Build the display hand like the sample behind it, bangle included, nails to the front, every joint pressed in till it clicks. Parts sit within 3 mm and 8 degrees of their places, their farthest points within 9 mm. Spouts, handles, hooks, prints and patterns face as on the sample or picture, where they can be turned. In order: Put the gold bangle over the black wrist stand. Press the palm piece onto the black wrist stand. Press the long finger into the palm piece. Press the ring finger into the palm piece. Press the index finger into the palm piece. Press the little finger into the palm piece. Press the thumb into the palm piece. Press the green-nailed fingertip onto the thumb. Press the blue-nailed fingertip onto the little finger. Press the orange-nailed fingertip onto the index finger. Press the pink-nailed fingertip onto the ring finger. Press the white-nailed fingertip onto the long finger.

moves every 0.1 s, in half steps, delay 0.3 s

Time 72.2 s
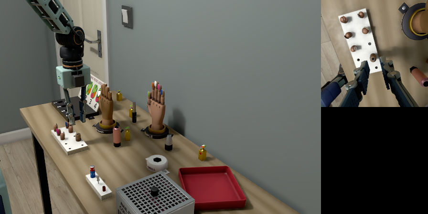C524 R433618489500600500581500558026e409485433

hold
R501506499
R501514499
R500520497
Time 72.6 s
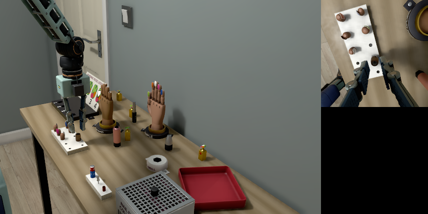C524 R433623489500600500582500558026e409488435

R500524500
R500526500
R500522500
R500516500500498500500
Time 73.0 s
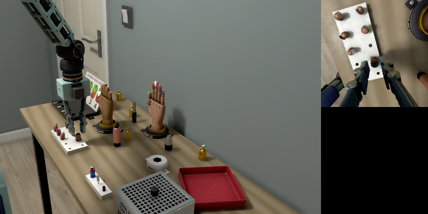C524 R433627488500600500581500558026e409489436

R500512500
hold
hold
R500500500500500500475
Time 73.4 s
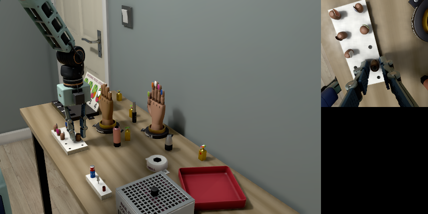C524 R433631489500600500581500559026e410492439

hold
hold
hold
hold
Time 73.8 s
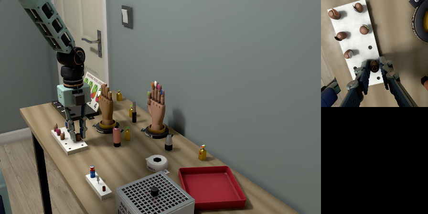C524 R433631489500600500581500559019e410493439

hold
hold
hold
R500490500
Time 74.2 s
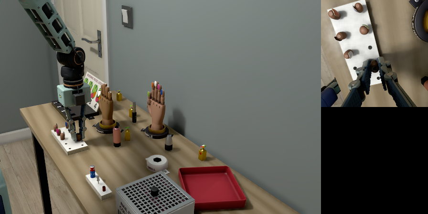C524 R433631489500600500581500559017e410493439

R500478500
R500458500
R502440504
R505422521
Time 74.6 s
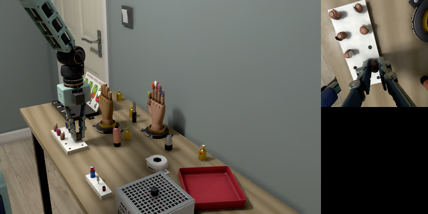C524 R433630489499600500581501559017e410492439

R512414538
R517412556
R522418566
R522426571
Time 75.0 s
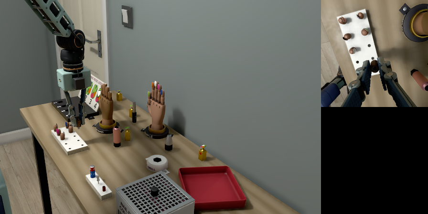C524 R434616492500600500581500559017e409486433

R522430574501500501500
R524434578
R527440581
R525458585
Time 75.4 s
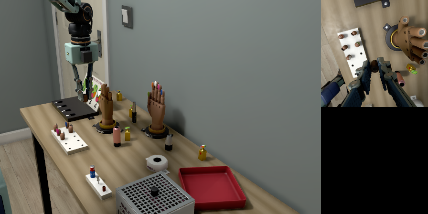C524 R438598506499600500581501559017e410486433

R525480582
R519522563
R512558543
R505580524
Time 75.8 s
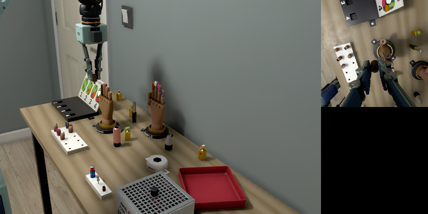C524 R444586523499600500581501559017e415496441

R502580510
R500562500
R500540500
R500516500
